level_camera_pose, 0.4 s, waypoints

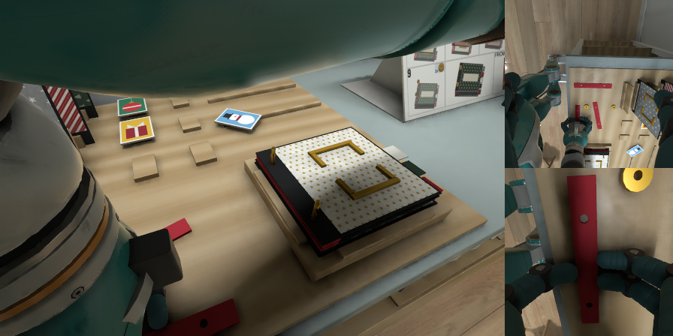R -83 236 46, 0 100 0, -37 0 93, 16, tips 0 -19 130, 12 15 130, -12 15 130. L -385 -110 -44, 0 100 1, -38 -1 93, 126, tips 0 75 145, 12 -74 147, -12 -74 147. Base. Head -22 42. Camera 244, 0 67 74, 100 0 0
R479559262500600500463500593016t500500500i500500500m500500500 L404473239500600501462499593126t500500500i500500500m500500500 B500500500 E500500

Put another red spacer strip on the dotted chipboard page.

R479559262500600500463500593000t500503498i500497499m500497499
